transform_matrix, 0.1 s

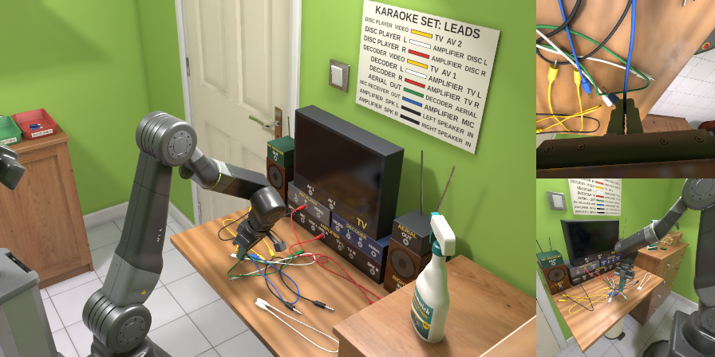R 490 13 869, -4 44 -90, -100 -10 0, 3. Base. Camera -393 -850 1822, 66 57 -49, 65 -76 -1
matrix: 0.087 -0.995 -0.041 0.490 -0.894 -0.096 0.438 0.013 -0.440 -0.001 -0.898 0.869; gripper: 0.003
base: 0.000 0.000 0.000

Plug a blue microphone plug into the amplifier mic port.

matrix: 0.087 -0.995 -0.041 0.490 -0.894 -0.096 0.438 0.012 -0.440 -0.001 -0.898 0.873; gripper: 0.000
